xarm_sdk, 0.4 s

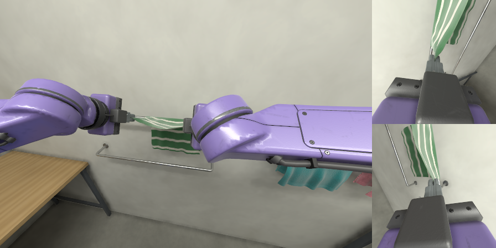R 460 -29 1384, 87 11 -48, 49 -9 87, 2. L 503 186 1388, 85 -15 -50, -49 9 -86, 2. Base. Head 0 30. Camera 141 0 1572, 87 0 -50, 0 -100 0
right.set_servo_cartesian([460.1, -29.5, 1383.6, 118.7, -7.4, 93.3])
right.set_gripper_position(18)
left.set_servo_cartesian([502.8, 186.2, 1388.3, -120.1, 0.1, -99.7])
left.set_gripper_position(18)
base.move(0.0, 0.0, 0.0)
head.move(0.0, 29.9)

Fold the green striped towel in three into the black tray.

right.set_servo_cartesian([437.2, -24.8, 1374.4, 125.0, -9.1, 92.4])
right.set_gripper_position(3)
left.set_servo_cartesian([480.5, 192.4, 1377.3, -125.9, 0.1, -99.7])
left.set_gripper_position(1)
head.move(0.1, 30.0)
